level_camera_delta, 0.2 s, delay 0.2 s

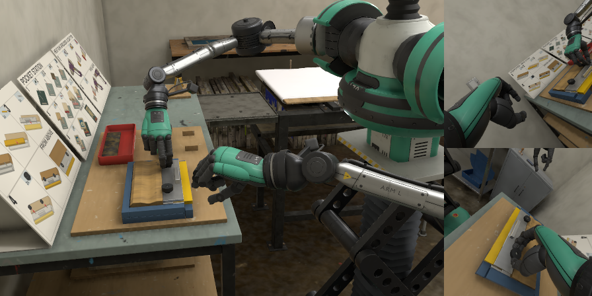R -157 490 1061, 1 100 1, 13 1 -99, 19, tips 13 30 124, 24 63 125, 7 65 125, -10 42 56, -22 42 51. L -36 385 701, -60 77 22, 73 64 -26, 13, tips 15 -27 125, 15 -67 125, 7 -43 74, -10 -41 65, -21 -39 59. Base. Camera 559, -1 40 92, 100 1 0

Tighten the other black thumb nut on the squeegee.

R503497500499582501485t504521493i498489496m499489496r500500500l501499501 L501500500500500500499t500500499i500500500m499500500r500500500l500500499
